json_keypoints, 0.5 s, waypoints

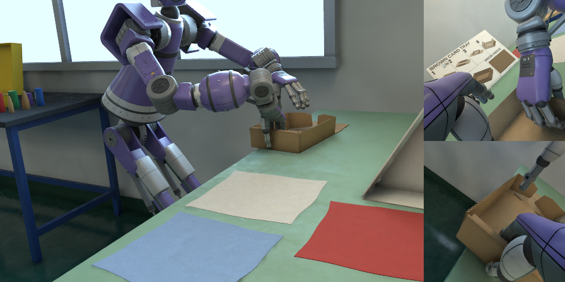R 543 -164 818, -1 -11 -99, -1 99 -11, 5, tips 16 42 124, 21 64 125, 4 60 124, -13 62 121. L 568 -59 910, 26 -20 -94, -80 50 -33, 96, tips 15 12 123, 21 -104 125, 4 -106 125, -13 -107 122. Base. Camera 1123 -1445 1228, -51 82 -27, 86 51 -8
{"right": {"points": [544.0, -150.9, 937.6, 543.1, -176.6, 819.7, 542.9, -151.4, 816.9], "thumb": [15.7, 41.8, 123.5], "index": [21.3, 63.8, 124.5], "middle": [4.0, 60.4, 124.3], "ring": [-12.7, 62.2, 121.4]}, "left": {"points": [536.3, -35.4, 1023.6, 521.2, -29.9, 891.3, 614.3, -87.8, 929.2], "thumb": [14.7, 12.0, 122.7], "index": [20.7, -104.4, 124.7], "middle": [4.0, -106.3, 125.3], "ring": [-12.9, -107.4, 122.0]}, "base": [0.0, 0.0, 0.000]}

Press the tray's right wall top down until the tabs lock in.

{"right": {"points": [543.5, -147.6, 924.5, 543.0, -173.9, 807.0, 542.9, -154.1, 804.2], "thumb": [14.7, 53.6, 119.1], "index": [21.3, 76.6, 127.5], "middle": [3.8, 57.3, 122.3], "ring": [-12.6, 61.5, 121.1]}, "left": {"points": [467.8, -33.0, 1032.9, 457.2, -27.8, 900.2, 553.7, -77.4, 941.2], "thumb": [14.9, 11.8, 123.1], "index": [20.7, -106.2, 124.3], "middle": [4.0, -106.1, 125.0], "ring": [-12.8, -108.2, 120.8]}, "base": [0.2, 0.1, 0.000]}
